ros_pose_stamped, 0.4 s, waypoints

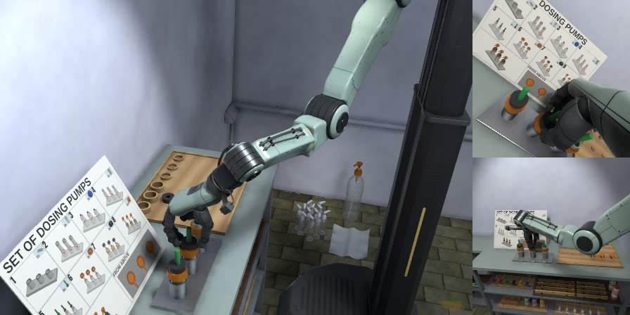R 513 535 107, 0 -2 -100, 100 -6 0, 38, tips 19 25 148, 31 82 150, 7 82 149, -13 51 68. Camera 267 1446 883, 13 -86 -50, -98 -17 4
pose: {position: {x: 0.5125, y: 0.5347, z: 0.1070}, orientation: {x: 0.728, y: 0.685, z: -0.007, w: 0.005}}
gripper: {position: 0.0383}
thumb: {thumb_x: 0.0190, thumb_y: 0.0249, thumb_z: 0.1483}
index: {index_x: 0.0310, index_y: 0.0825, index_z: 0.1496}
middle: {middle_x: 0.0074, middle_y: 0.0821, middle_z: 0.1491}
ring: {ring_x: -0.0134, ring_y: 0.0512, ring_z: 0.0681}

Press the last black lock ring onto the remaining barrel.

pose: {position: {x: 0.5186, y: 0.5222, z: 0.1508}, orientation: {x: 0.671, y: 0.741, z: -0.006, w: 0.006}}
gripper: {position: 0.0608}
thumb: {thumb_x: 0.0191, thumb_y: 0.0157, thumb_z: 0.1483}
index: {index_x: 0.0308, index_y: 0.0956, index_z: 0.1496}
middle: {middle_x: 0.0084, middle_y: 0.0964, middle_z: 0.1491}
ring: {ring_x: -0.0134, ring_y: 0.0488, ring_z: 0.0784}
